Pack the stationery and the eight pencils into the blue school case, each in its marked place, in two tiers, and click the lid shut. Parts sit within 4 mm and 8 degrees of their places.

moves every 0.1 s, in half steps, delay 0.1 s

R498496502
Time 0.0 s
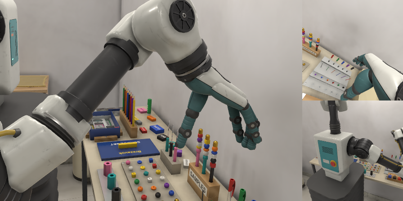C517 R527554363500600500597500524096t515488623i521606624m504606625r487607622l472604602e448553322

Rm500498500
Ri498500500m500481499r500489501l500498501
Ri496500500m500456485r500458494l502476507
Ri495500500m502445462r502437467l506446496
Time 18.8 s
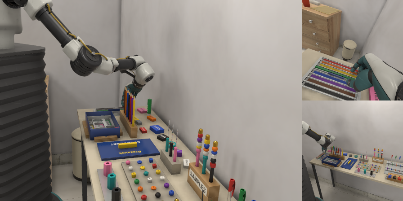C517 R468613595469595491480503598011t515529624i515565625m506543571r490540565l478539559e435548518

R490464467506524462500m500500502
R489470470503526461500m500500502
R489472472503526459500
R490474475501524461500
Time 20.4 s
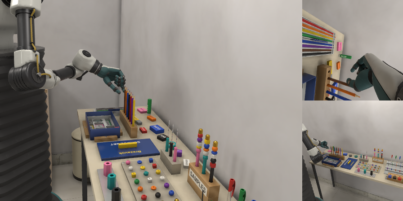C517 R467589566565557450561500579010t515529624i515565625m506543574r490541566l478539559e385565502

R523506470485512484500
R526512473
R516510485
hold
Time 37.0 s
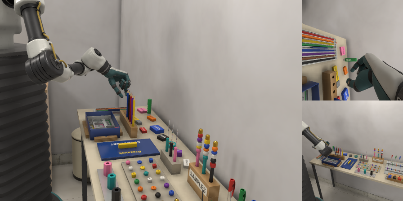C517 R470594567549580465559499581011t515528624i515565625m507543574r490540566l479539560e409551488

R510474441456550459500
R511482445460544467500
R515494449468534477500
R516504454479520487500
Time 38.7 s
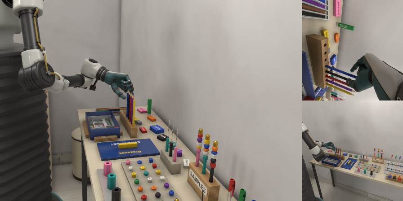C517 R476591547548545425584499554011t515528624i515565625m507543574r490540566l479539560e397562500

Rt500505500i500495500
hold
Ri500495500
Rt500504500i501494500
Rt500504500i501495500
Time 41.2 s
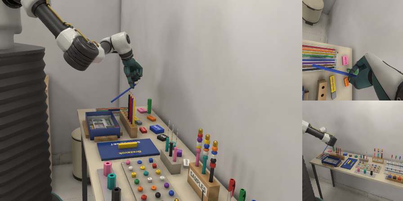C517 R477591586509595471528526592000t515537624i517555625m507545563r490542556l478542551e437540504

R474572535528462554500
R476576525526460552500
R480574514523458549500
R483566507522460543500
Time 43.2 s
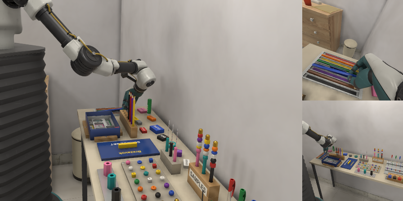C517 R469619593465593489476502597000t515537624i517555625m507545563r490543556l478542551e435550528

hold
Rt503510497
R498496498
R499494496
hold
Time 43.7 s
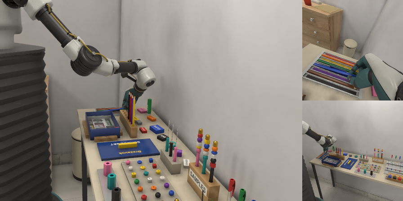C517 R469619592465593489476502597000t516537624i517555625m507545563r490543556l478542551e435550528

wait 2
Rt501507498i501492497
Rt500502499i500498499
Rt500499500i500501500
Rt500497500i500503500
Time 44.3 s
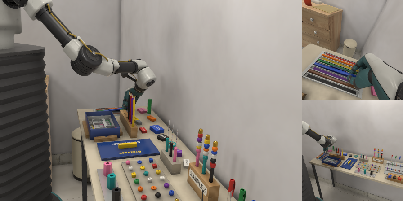C517 R469619592465593489476502597000t516537624i517556625m507545563r490543556l478542551e435550527

Rt500495500i499506500m500500501
Rt500492500i499509499m500500502r500498503l500499501
Rt499495500i498507500m500499507r500498506l500498505
Ri499503500m500499505r500499504l500499504
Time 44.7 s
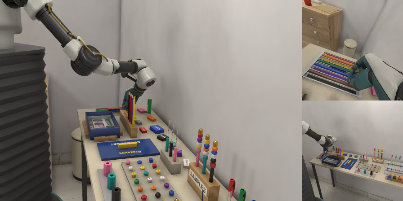C517 R469619592465593489476502597006t516532624i516561625m507545564r490542557l478541551e435550527

R496492501m500498505r500500503l501499506
R496476501m500499504r500500502
R501458496499504496500l501499504
R512448486497514480500r500500502l500500502
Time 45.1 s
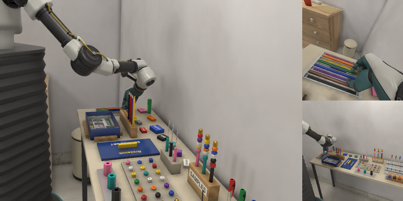C517 R469616592465593489476502597010t515529624i515565625m507542571r490541562l479539558e436549524

R520448474494526465500m499501502r500500502
R524452465489534449500r500500502
R526456461484536444500r500500502
R524458463482536442500m500501501
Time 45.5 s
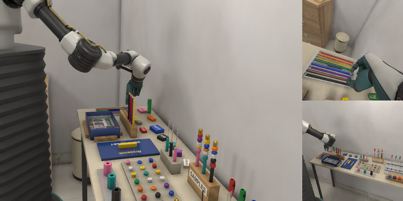C517 R474608587484598489493510599010t515529624i515565625m506543573r490541564l478539559e438541507

R522460466482534444500
R519460458482536444500m500500501
R513456449482538444500
R503454438484540442500
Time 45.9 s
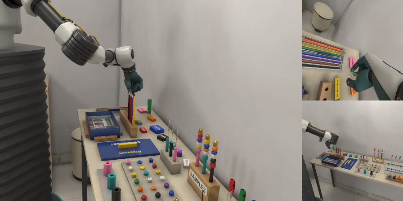C517 R481599577523594474527519594010t515529624i515565625m506544574r490541566l478539559e436532493

R493454428486542442500
R484460424486544442500
R479472429482542446500
R475484427475546450500
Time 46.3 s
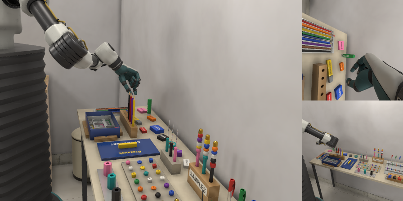C517 R481591565545579459555511583010t515529624i515565625m506543574r490541566l478539559e426538488

R471494428469550453500
R476504433471544461500
R488512443477532474500
R503516451483520485500
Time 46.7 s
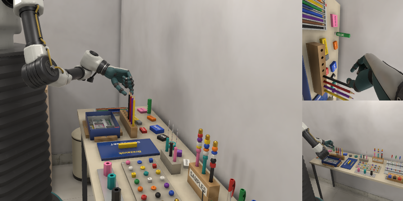C517 R476587549551554433579501561010t515529624i515565625m506543574r490541566l478539559e402558494

R513518461
R512514476
R505506491500502500500
hold
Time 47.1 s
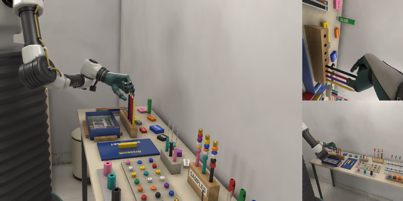C517 R478591541548546425584500554010t515529624i515565625m506543574r490541566l478539559e401557493

hold
hold
R500498502
hold
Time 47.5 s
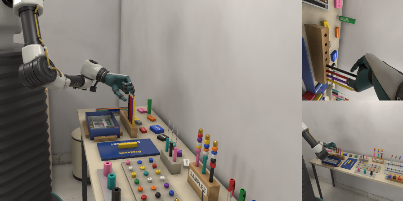C517 R478591540547546425585499553010t515529624i515565625m506543574r490541566l478539559e401557493

Rt500504500i500496500
R498496502
Ri500495500
Rt500503500i501495500
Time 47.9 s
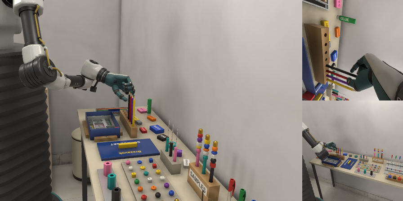C517 R478591540547546425585499553005t515532624i516561625m506543574r490541566l478539559e402557493

Rt500503500i501495500
Ri501495500
Rt499503500i500495500
Rt500501500
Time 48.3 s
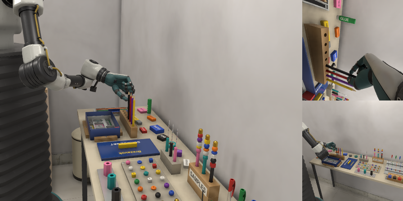C517 R478591540547546425585499553000t515535624i516557626m506543574r490541566l478539559e402557493

Rt500503499i500496498
Rt501508498i501492497m500500497r500500498l501500498
Rt501511496i502490495r500500497
Rm500500497l501500497
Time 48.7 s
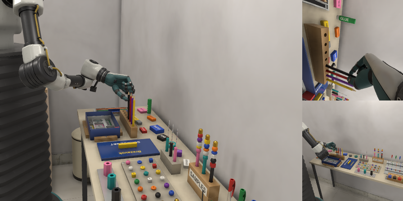C517 R478591540547546425585499553000t515536624i516555625m506543573r490541565l479539558e402557493

R498488502t501511496i502489496m500500497r500500497
R498468502t501510497m500500497r500500497l501500498
R502446510500500502500m500500497l501500498
R506432523505500507500m500500497r500500497l500500498
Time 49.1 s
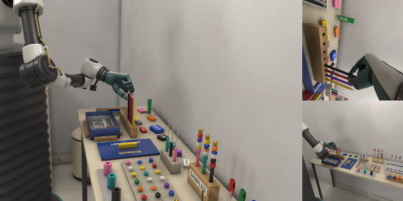C517 R478588540547546425585499553000t516537623i516555625m506544569r490540562l479539556e403556492

R511438551516500522500
R517454586527498538500m500500497r500501497l500500498
R517480609535490551500
R510510612537480558500m500500497r500501498l500501498
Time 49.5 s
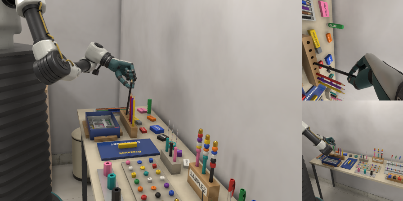C517 R480577553538564433583508555000t516536624i516554625m506544566r490541558l479539553e420551498

R500534602535474563500
R494548590532472563500
R490556581531468562500m500501499r499501499l500501499
R489560567530462556500
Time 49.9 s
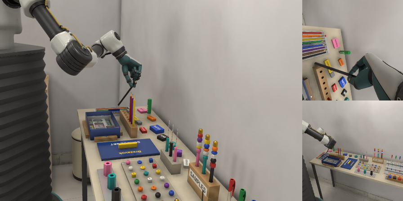C517 R480584571518586453567524570000t516536624i517554625m506544564r490541557l478540552e432542500

R489562551531458549500
R488562535532454545500
R487562521534452543500
R487558508531450539500
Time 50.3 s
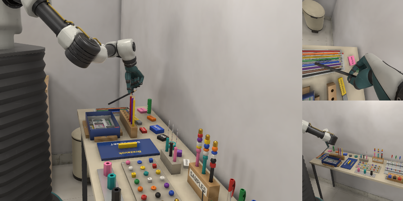C517 R477598583493597475529526592000t516537624i517554625m506545563r490542556l478541551e439535501

R490556502529450538500
R489554498527450536500
R487546498522454535500
R487534498517462527500
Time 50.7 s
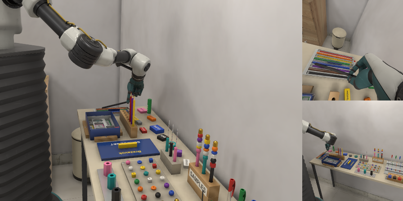C517 R474610584474596487491510599000t516537624i517554625m506545563r490542556l478541551e439541511

R490518500511476518500
R494506499505488507500
R496500499
hold
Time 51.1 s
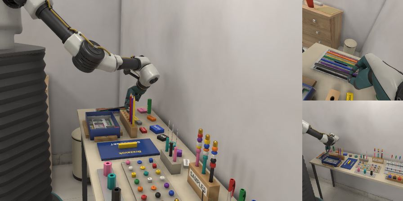C517 R473614584465593490475502597000t516537624i517554625m506545563r490542556l478541551e439544519

hold
R496510499498500498500
R494522499498498498500
R494524501
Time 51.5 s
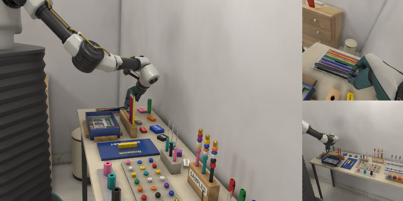C517 R473614583465593489475502597000t516537624i517554625m506545563r490542556l478541551e439545519

R496518501
R496510501
hold
hold
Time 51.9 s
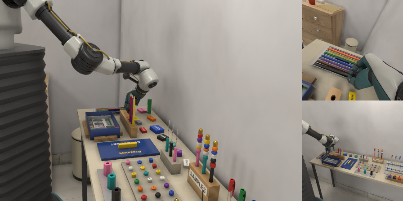C517 R472619583466593488474503597000t515537624i517554625m506545563r490542556l478541551e437547522

hold
Rt500505498i501495498
Rt499500500i500499500
Rt500498500i500502500
Rt500496500i499504500
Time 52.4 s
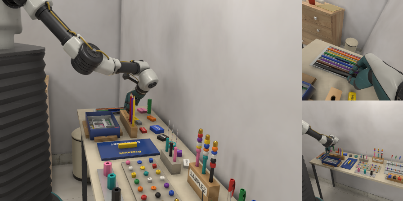C517 R472619583466593488474503597000t515535624i516556626m506545563r490542556l478541551e437547522

Rt501493500i499509499m500500502r500499502l500499501
Rt500493501i499509500m500499505r501497503l501497503
Rt500497500i499506500m500499504r500499506l501498505
Rm500499507l501499503
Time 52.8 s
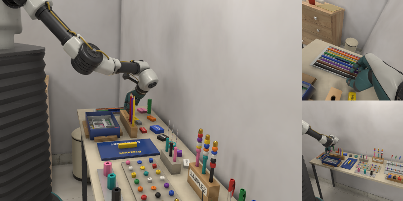C517 R472619583466593488474503597011t515528624i515564625m506544567r490540559l479539554e437547522

R498486500m500501504r500500503l500500502
R500466500m500501504r500500502l500500502
R508450499498508488500t500500501m500500502r500500502
R520444498493520471500m500499503r500500502l501500502
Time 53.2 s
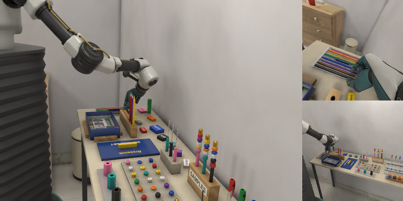C517 R472615584466593488475503597011t515529624i515565625m506544572r490540563l478539557e438546520

R528446499488530455500m500500502r500500502l501500502
R533452502487534448500r500500502
R535456500484534444500
R533460492482534442500
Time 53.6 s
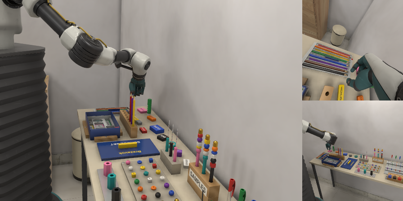C517 R480606583494599484498516599010t515529625i515565625m507544574r490540565l479539559e440537505

R527462481482536444500
R520464462484538442500l500500501
R511466447484538442500
R500470431484540442500
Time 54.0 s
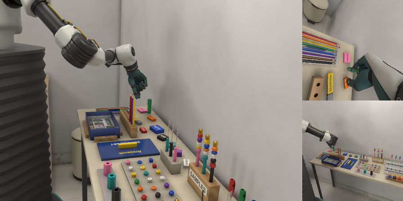C517 R486598577527591470530521593010t515529625i515565625m507544574r490540566l479539559e436536498

R490472421482542442500
R478478412477542441500
R469482408473542442500
R461488403467544441500
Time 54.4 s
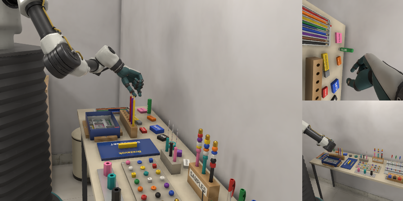C517 R485592561549571450562512578010t515529625i515565625m507544574r490540566l479539560e423545492

R457490404464544443500
R465498415468536457500
R483506426474526470500
R504512442485516484500
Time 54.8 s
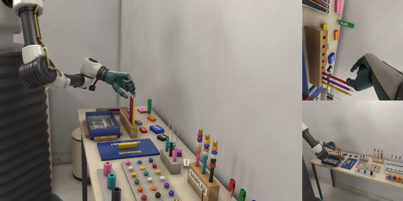C517 R478589542552540425582501558010t515529625i515565625m507544574r490540566l479539560e401557493

R513512459
R512506478
hold
hold
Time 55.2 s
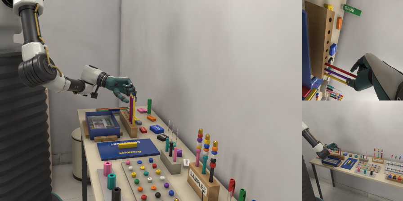C517 R480591534550535421584499554010t515529625i515565625m507544574r490540566l479539560e402554490

hold
hold
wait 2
R501500504
R501500506
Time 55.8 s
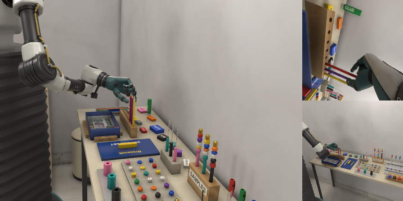C517 R480591534550535421585499553010t515529625i515565625m507544574r490540566l479539560e402555490

hold
hold
hold
Rt500506499i501496500
hold
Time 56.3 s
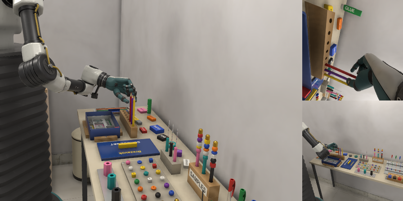C517 R480591534550535421585499553010t515529625i515565625m507544574r490540566l479539560e402555490

Rt500505500i500496500
R498498502t500503500i500496500
Rt500503500i500496500
Rt500504500i501495500
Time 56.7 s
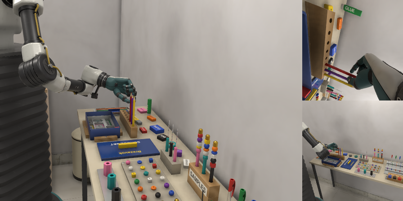C517 R480591534550535421585499553002t515535624i516560625m507544574r490540566l479539560e402555490

Rt500504500i501495500
Rt499500500i500499500
Rt500504498i500495498m500500499r500500499l500501499
Rt501509496i501491496m500500497r500500497l501500497
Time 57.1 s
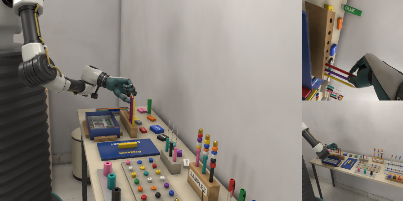C517 R480591534550535421585499553000t515537625i516557626m507544574r490540566l479539560e402555490

R498490502t501511496i502489496
R498470502m500500497r500500497l501501497
R501452508500498502500m500500497r500500497l501501497
R504442524505494505500m500500497
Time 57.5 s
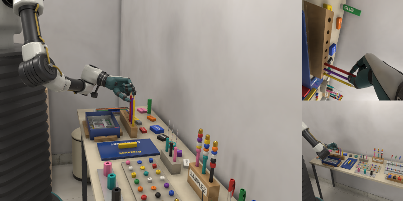C517 R480588534550535421584499553000t515538624i516556625m507544570r490540562l479539556e405553488

R511448549514488512500m500500497r500500497l500500498
R519462586527478524500
R526476615537470534500m500500497r500501497l500500498
R529484629540468542500
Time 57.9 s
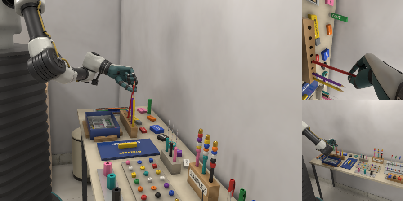C517 R483580543553547429580501560000t515538624i516556625m507544567r490540560l479540554e413549488

R527490629539466546500
R521496630537464550500m500500497r500501498l500501499
R512506626536462555500
R499518618533462561500
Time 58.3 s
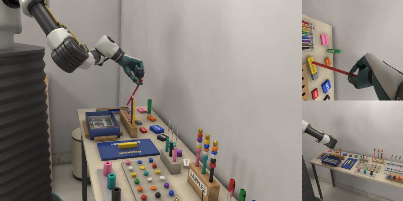C517 R488580570547578458562505579000t515538624i516556625m507544565r490541557l479540552e431538494

R482532605530462564500t502510497m500501499r499501499l500501499
R465550591526458566500
R452566575524454565500
R444582561519450562500
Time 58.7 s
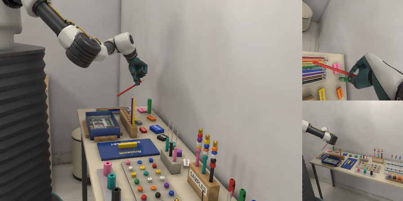C517 R483589594510599487530510595000t516538624i516556625m507545562r490542556l478542551e438540506

R442588549514448556500
R440590541509446549500
R445580534507450541500
R456560524506462532500
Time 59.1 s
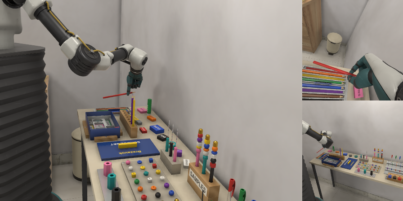C517 R470606604476597492491506599000t516538624i516556625m507545562r490542556l478542551e434551527

R470538513502474520500
R484516503
hold
hold
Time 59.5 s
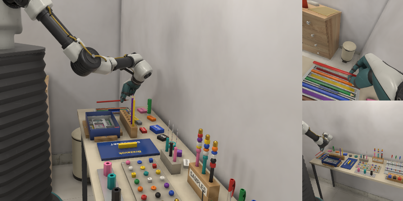C517 R465614607465593489475503597000t516538624i516556625m507545562r490542556l478542551e433553536

R500496498500500500500
hold
hold
hold
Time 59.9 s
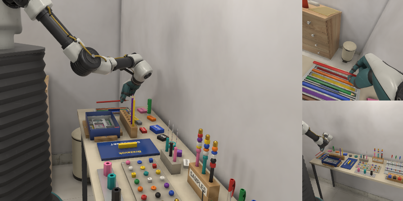C517 R465614606465593489475502597000t516538624i516556625m507545562r490542556l478542551e433553537

hold
R496496499
hold
hold
R498496498
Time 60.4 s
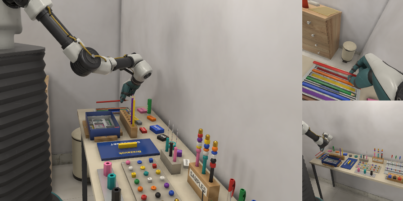C517 R465614606465593489475502597000t516538624i516556625m507545562r490542556l478542551e433553536

hold
hold
R497510496500498498500
R497522494
R497526496500498498500
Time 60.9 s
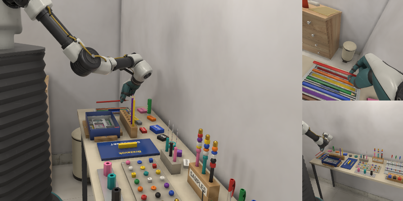C517 R465615606466593488474503597000t516538624i516556625m507545562r490542556l478542551e432553537

R498520500
R496510503
hold
hold
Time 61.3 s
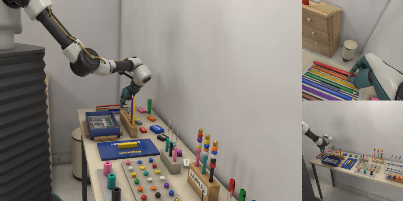C517 R465619606466593488474503596000t516538624i516556625m507545562r490542556l478542551e431554539

R498496498
hold
Rt501505499i501495498
Rt500501500i500499500
Rt500498500i500502500
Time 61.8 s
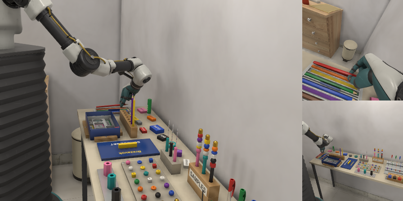C517 R465619605467593488474503596000t516538624i516557625m507545562r490542556l478542551e431554538

Rt500496500i499504500
Rt500492500i499507500m500500502r500499502l500499501
Ri499507500m500497504r501497503l500499503
Ri499504500m500499505r500498506
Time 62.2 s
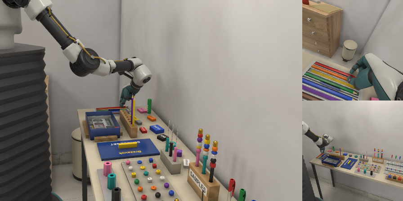C517 R465619605467593488474503596007t515532624i516562625m507545563r490542557l478541552e431554538

Rm500499507r500499504l501498506
R498488500r500500503l501500503
R498472500m499501504r500500502l500501503
R495454497503502495500m499500502r500500502l500500502
